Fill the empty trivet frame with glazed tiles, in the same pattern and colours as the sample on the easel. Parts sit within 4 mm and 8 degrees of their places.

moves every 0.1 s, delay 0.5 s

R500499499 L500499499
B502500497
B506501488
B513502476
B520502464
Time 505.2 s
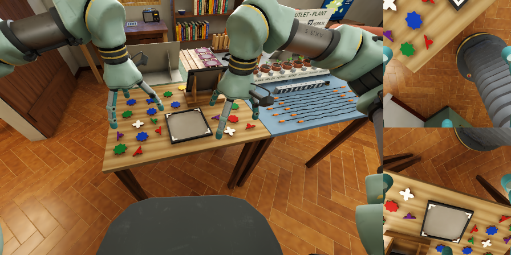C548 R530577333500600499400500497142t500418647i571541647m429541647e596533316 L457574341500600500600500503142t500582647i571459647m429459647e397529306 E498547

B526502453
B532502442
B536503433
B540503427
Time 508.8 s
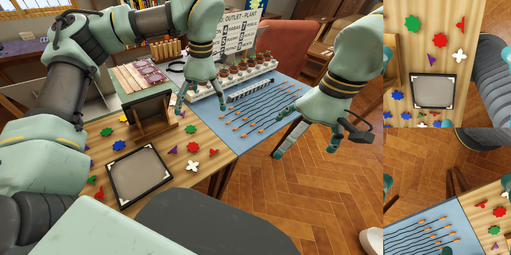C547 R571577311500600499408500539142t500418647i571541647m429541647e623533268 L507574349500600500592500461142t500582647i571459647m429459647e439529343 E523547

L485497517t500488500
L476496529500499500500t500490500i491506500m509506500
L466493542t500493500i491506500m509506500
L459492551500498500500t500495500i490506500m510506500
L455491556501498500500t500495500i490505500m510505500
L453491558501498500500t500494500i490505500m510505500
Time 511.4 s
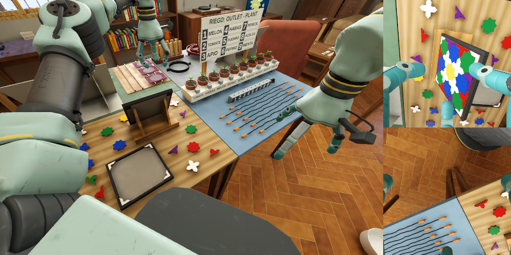C548 R571577311500600499408500539142t500418647i571541647m429541647e623533267 L464567406500600500594500466065t500541646i535480646m465480646e439522341 E523547

L441538468500467500500e429532479
L439542465500465500500e431536475
L440544464500463500500
L442545463500463500500
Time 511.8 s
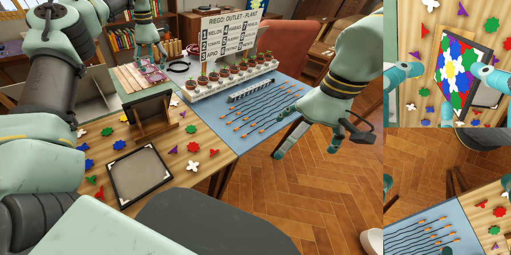C548 R571577311500600499408500539142t500418647i571541647m429541647e623533267 L458572403500600500597500478068t500542646i536479646m464479647e428525339 E523547

L445546462500462500500
R501499498 L447548460500462500500
L451550459500461500500
L456553457500462500500
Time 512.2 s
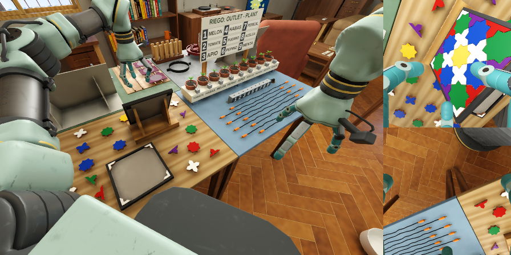C548 R571577311500600499408500539142t500418647i571541647m429541647e624533267 L439585393500600500599500515068t500542646i536479646m464479647e405535331 E523547

L465559455500464500500
L474566453500467500500
L486570454500472500500
L497570458500478500500
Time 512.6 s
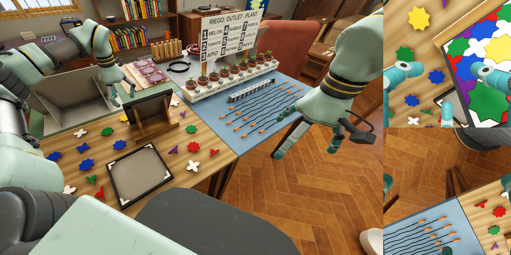C547 R571577311500600499408500539142t500418647i571541647m429541647e624533267 L421601381500600500584500554068t500542646i536479646m464479647e388546319 E523547

L505560465500485499500
L508546474500491499500
L507530483
hold
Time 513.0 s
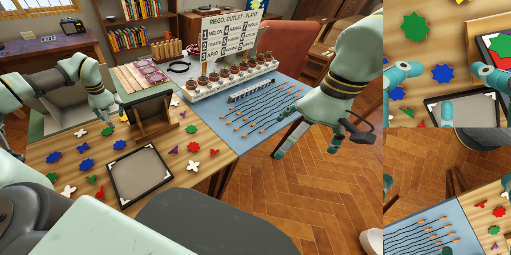C547 R571577311500600499408500539142t500418647i571541647m429541647e624534268 L411622368499600500558500581068t500542646i536479646m464479647e377553306 E523547

hold
hold
hold
hold
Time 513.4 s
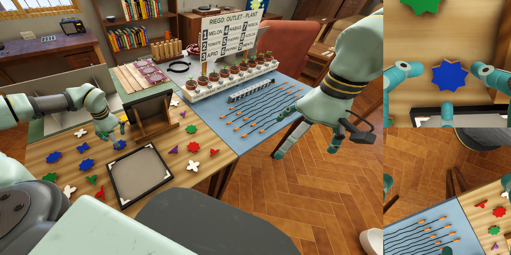C547 R571577311500600499408500540142t500418647i571541647m429541647e624534268 L413639358500600500547500588068t500542646i536479646m464479647e376555304 E523547

hold
L501497499
hold
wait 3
L500505498t500495500i496502500m504503500
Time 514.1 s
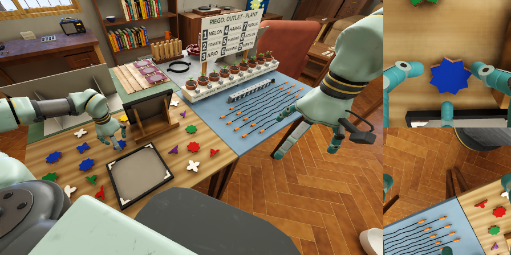C547 R571577311500600499408500539142t500418647i571541647m429541647e624534268 L413641358500600500546500589068t500542646i536479646m464479647e376556304 E523547

L500511499
L500512498i496502500
L500508499t500496500i496503500m504502500
Lt500496500i496503500m505502500
Lt500496500i496503500
Lt500496500i496502500m504502500
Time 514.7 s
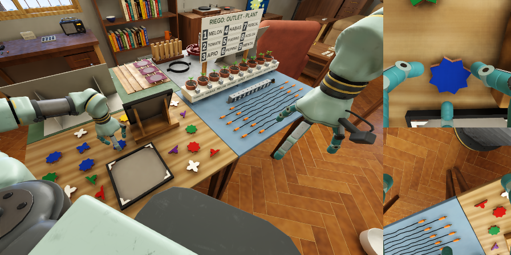C547 R571577311500600499408500539142t500418647i571541647m429541647e624534268 L413641358500600500546500589065t500540646i535480646m465480647e376556304 E523547

Lt500499500i499500500m501501500
Lt500496499i494503498m505503498
Lt500493498i490506497m510506497
Lt500491497i488507496m512507496
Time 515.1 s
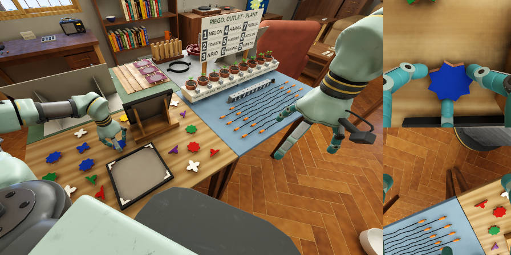C547 R571577311500600499408500539142t500418647i571541647m429541647e624534268 L413644358500600500546500589054t500535646i531483647m470482647e376556305 E523547

hold
L502493497
L504484494501497500500m510506497
L509476487501492500500
L518473477500485500500
L529476468500478500500
L541482462500473500500
L549488461500472500500
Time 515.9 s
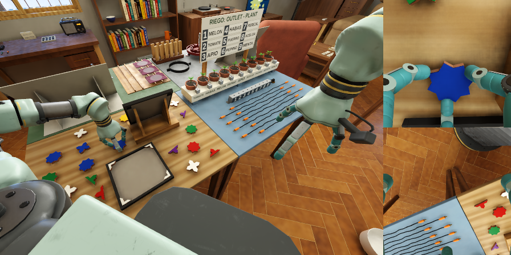C547 R571577311500600499408500539142t500418647i571541647m429541647e624533267 L413644357500600500546500589050t500534646i529484646m472483646e376556304 E523547

L556493463499474500500
L560497467499478500500e520506531
L563499471499482500500e528509539
L562500476500486500500e532510542
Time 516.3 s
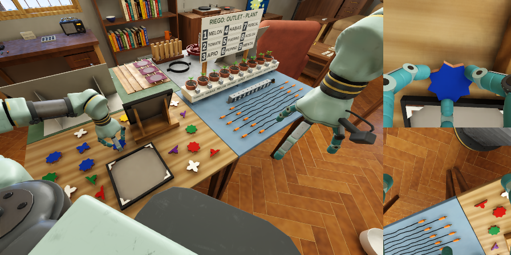C547 R571577311500600499408500539142t500418647i571541647m429541647e624534268 L419637350500600500531500595050t500534646i529483646m472483646e374555301 E523547

L558502480500490500500e536512542
L548503485e532509536
L536504489500497499500
L522504493
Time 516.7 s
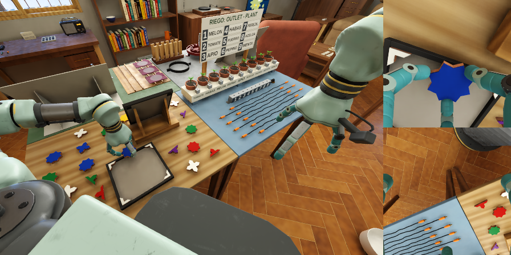C547 R571577312500600499408500539142t500418647i571541647m429541647e624534268 L437635339499600500503500600050t500533646i529483646m472483646e379556309 E523547

L511502496
hold
hold
hold
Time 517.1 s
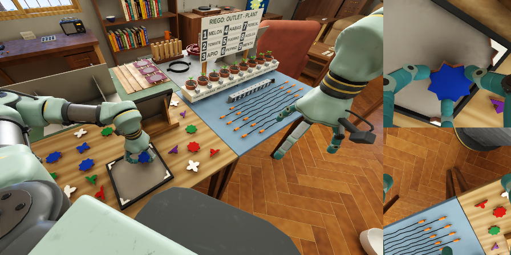C547 R571577311500600499408500539142t500418647i571541647m429541647e623533268 L454636333499600500493500600050t500533646i529483646m472483646e389559320 E523547

hold
L501502499
L501505499
L501506499
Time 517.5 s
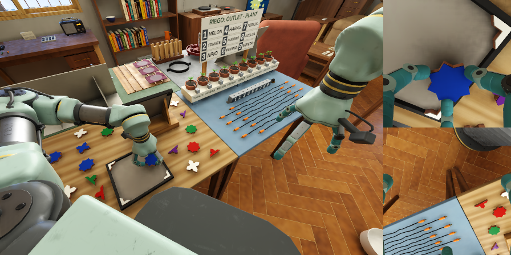C547 R571577311500600499408500539142t500418647i571541647m429541647e624533268 L458637332500600500492500600050t500533646i529483646m472483646e391560322 E523547

L500505499
L500505499
L500506498
L500507498
L500507498
hold
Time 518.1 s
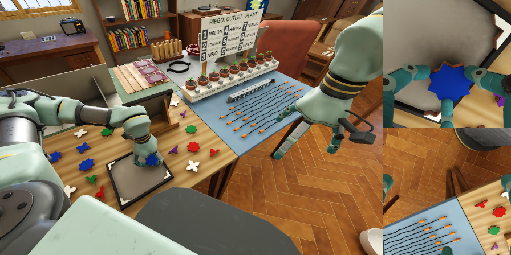C547 R571577311500600499408500539142t500418647i571541647m429541647e623533268 L458639332500600500492500600050t500533646i529483646m472483646e391561322 E523547

hold
hold
hold
Lt500496499i495504498m505503498
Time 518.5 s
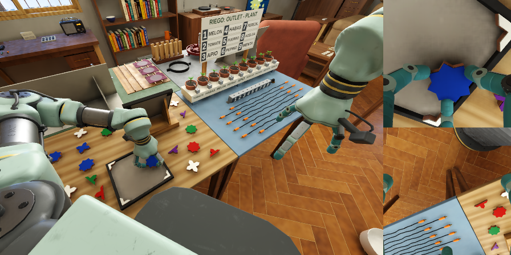C547 R571577311500600499408500539142t500418647i571541647m429541647e623533268 L458641332500600500492500600050t500533646i529483646m472483646e392562322 E523547

Lt500501500i499500500m501500500
Lt500502500i501499500m499499500
Lt500503500i502498500m498499500
Lt500503500i503498500m497498500
L500497499t500505500i506497500m494497500
L497491499t500505500i505497500m494497500
L490485499
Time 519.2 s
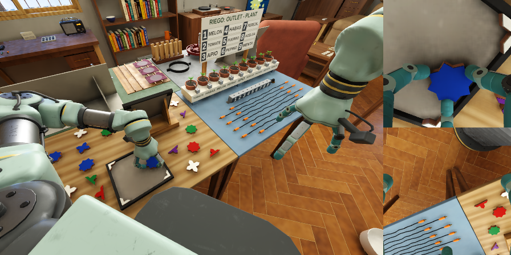C547 R571577311500600499408500539142t500418647i571541647m429541647e623533268 L458642332500600500492500600053t500535646i530483647m471483647e392563322 E523547

L474480500500501501500
L456480501
L436484503500502500500
L423489504500502500500
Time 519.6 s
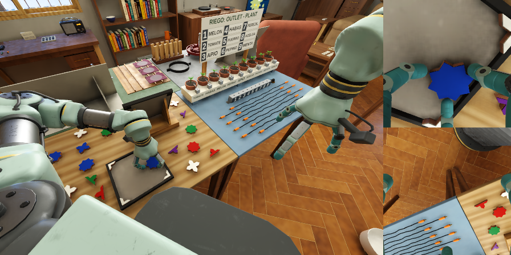C547 R571577311500600499408500539142t500418647i571541647m429541647e623533268 L458642332500600500492500600063t500540646i534480646m466480646e391562322 E523547

L414494504500503500500
L412496504
L411498505500503500500
L412498505e477489447
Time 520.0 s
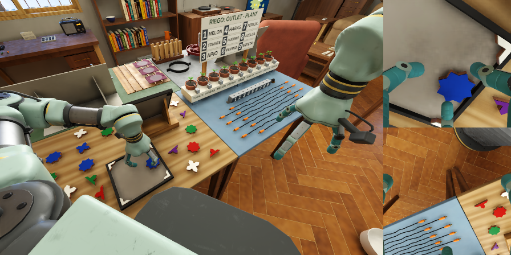C547 R571577311500600499408500539142t500418647i571541647m429541647e623533268 L447636333500600500493500600067t500542646i536479646m464479646e382558313 E523547

L411498505501503501500e484491454
L411498504501503501500e488494461
L411498504501503501500e492495469
L411499504500503500500
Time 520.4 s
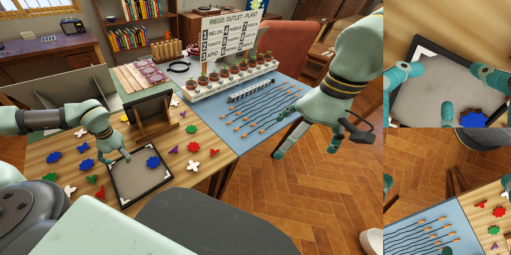C547 R571577312500600499408500539142t500418647i571541647m429541647e624534268 L419635335500600500496500600067t500542646i536479646m464479646e369552292 E523547

L411500504500503500500
L412502505500503501500
L418506504501503501500
L427510504
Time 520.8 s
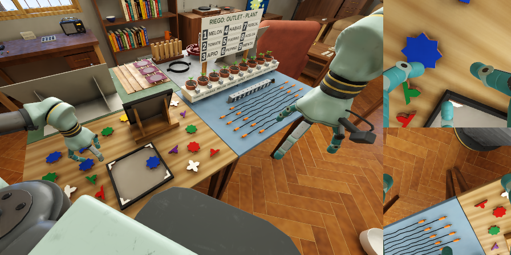C547 R571577312500600499408500539142t500418647i571541647m429541647e624534268 L391635337500600500499500600067t500542646i536479646m464479646e364550277 E523547

L444514502501502501500e503509516
L461514501
L479511500
hold
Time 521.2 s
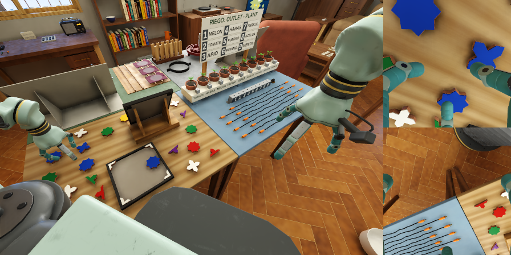C547 R571577312500600499408500539142t500418647i571541647m429541647e624534268 L363636339500600500502500600067t500542646i536479646m464479646e364548275 E523547

hold
hold
hold
hold
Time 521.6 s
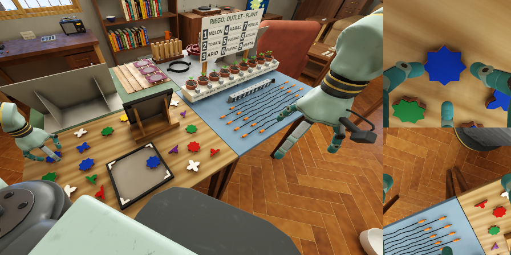C547 R571577312500600499408500539142t500418647i571541647m429541647e624533268 L347640340500600500503500600067t500542646i536479646m464479646e365550279 E523547

hold
L501499499
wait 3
L501504499t500496500i497502500m504502500
L501509499i496503500
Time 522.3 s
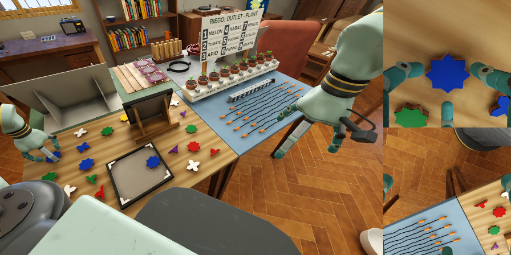C547 R571576312500600499408500539142t500418647i571541647m429541647e624533268 L346641340500600500504500600067t500542646i536479646m464479646e365550279 E523547

L501509499t500496500m504502500
L501506498t500496500i496502500m504502500
Lt500496500i496502500m504502500
Lt500496500i496502500m504502500
Lt500496500i496502500m504502500
Lt500501500i501500500m504502500
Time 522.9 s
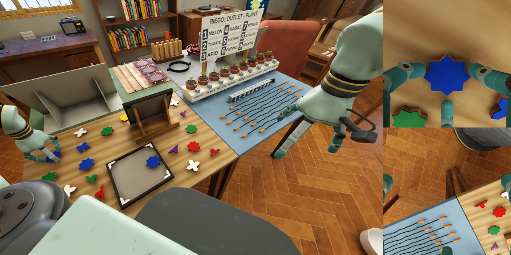C547 R571576312500600499408500539142t500418647i571541647m429541647e624533268 L347643340500600500504500600060t500538646i533481646m467481646e365551280 E523547

Lt500498499i497502499m503502499
Lt500495499i492505498m507504498
Lt500490498i488507496m510506496
Lm510506496
L501498499
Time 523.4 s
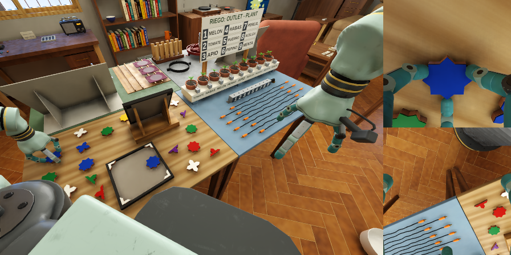C547 R571576312500600499408500539142t500418647i571541647m429541647e624533268 L347644340500600500504500600051t500535646i529483646m472484646e365551281 E523547

hold
L501498498m510506497
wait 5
L505489499
L511480498500501500500
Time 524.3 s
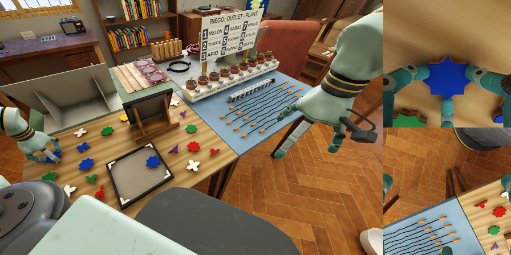C547 R571576312500600499408500539142t500418647i571541647m429541647e624533268 L347644340500600500504500600050t500534646i529484646m472484646e365551280 E523547

L526473498500503500500
L542473497500506500500e496493485
L560478497500508500500e497496487
L572484497500509500500
L579491496500510500500
L582495496500511500500
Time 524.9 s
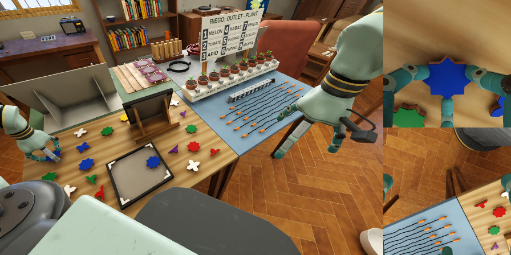C547 R571576312500600499408500539142t500418647i571541647m429541647e624533267 L350640340500600500504500600050t500534646i529484646m472484646e365550278 E523547

L583497495500511499500
L583498496500511499500
L583498495500511499500
L583498496500511500500
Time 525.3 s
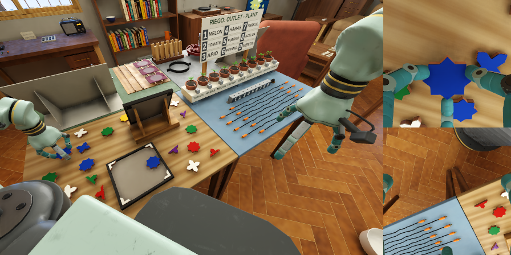C547 R571577312500600499408500539142t500418647i571541647m429541647e624534268 L370635339499600500514500599050t500534646i529484646m472484646e364549274 E523547

L583499495500511500500
L582500496500510500500
L577502495499510499500
L569504496500509499500
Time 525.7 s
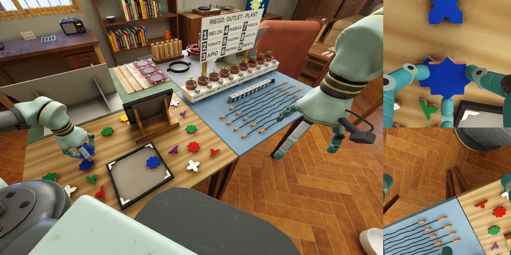C547 R571577312500600499408500539142t500418647i571541647m429541647e624534268 L397635338500600500526500597050t500534646i529484646m472484646e365549281 E523547

L552506496500507499500
L536507497e519508531
L520504498500502500500e513505519
Le507501511
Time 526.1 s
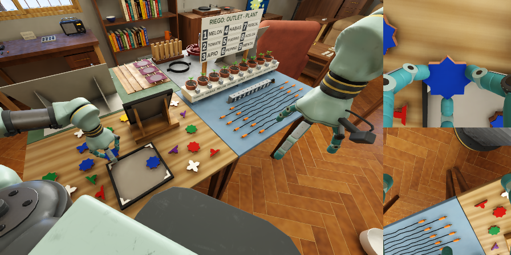C547 R571577312500600499408500539142t500418647i571541647m429541647e624533268 L423635337499600500537500593050t500534646i529484646m472484646e371553295 E523547

hold
hold
hold
hold
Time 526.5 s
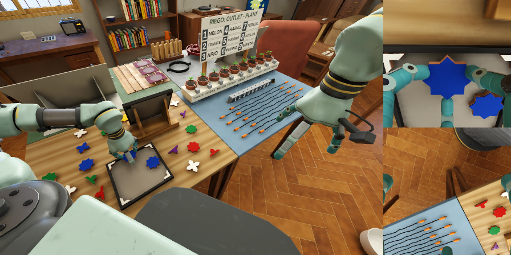C547 R571577311500600499408500539142t500418647i571541647m429541647e624533268 L437638336500600500543500590050t500534646i529484646m472484646e377557306 E523547

L501501499
L501503499501500500500
L501504498
L500504498
L500505498
L500506499
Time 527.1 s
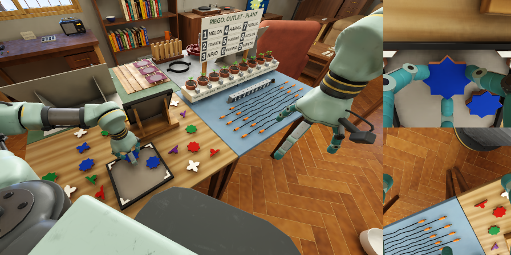C547 R571577312500600499408500539142t500418647i571541647m429541647e624533268 L437638336500600500543500590050t500534646i529484646m472484646e378557307 E523547

L500507499
L501506499
L500504499
hold
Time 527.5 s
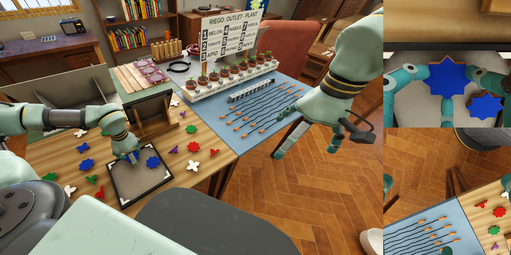C547 R571577312500600499408500539142t500418647i571541647m429541647e624533268 L437640336500600501543499590050t500534646i529484646m472484646e378557307 E523547

hold
hold
hold
hold
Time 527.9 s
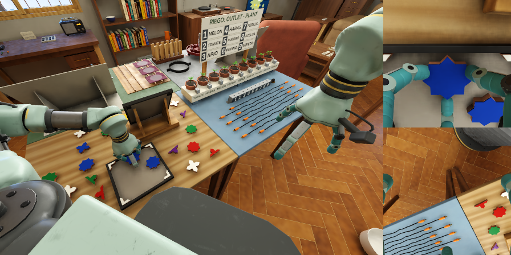C547 R571577312500600499408500539142t500418647i571541647m429541647e624533268 L437642336500600501543499590050t500534646i529484646m472484646e378558307 E523547

Lt500496499i495503499m505503499
Lt500499500i499500500m501500500
Lt500502500i501499500m499499500
Lt500503500i502499500m498499500
Lt500504500i503498500m497498500
L500497499t500506500i506497500m494497500
L498491500500499500500
L493484503500497500500m496498500
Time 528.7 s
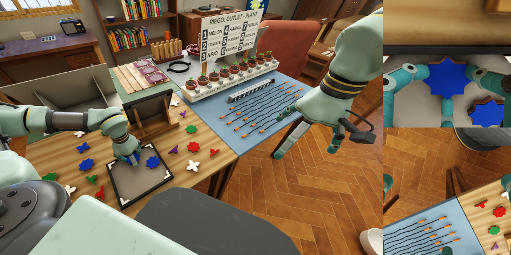C547 R571577312500600499408500539142t500418647i571541647m429541647e624533268 L437643336500600501543499590052t500535647i530483647m471483647e378558307 E523547

L480480511500491500500
L466479520500484500500m499499500
L452483532500475500500
L444487541500467500500
